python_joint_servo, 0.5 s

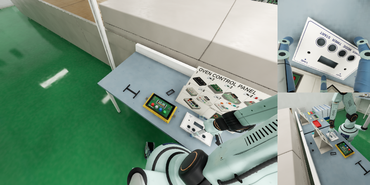R joints 42 23 146 31 8 -133, 195 -192 873, 0 0 -100, 49 87 0, 142, tips 0 -91 141, 79 45 141, -79 46 141. Torso joints 300. Base. Camera 38 218 1536, 51 6 -86, 12 -99 0
arm.servo_j([0.733, 0.398, 2.541, 0.535, 0.142, -2.316])
arm.gripper.move(0.142)
arm.move_thumb(0.000, -0.091, 0.141)
arm.move_index(0.079, 0.045, 0.141)
arm.move_middle(-0.079, 0.046, 0.141)
torso.move(0.300)
base.move(0.000, 0.000, 0.000)

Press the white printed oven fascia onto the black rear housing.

arm.servo_j([0.731, 0.423, 2.541, 0.643, 0.120, -2.424])
arm.move_thumb(0.000, -0.084, 0.144)
arm.move_index(0.074, 0.043, 0.144)
arm.move_middle(-0.073, 0.042, 0.144)
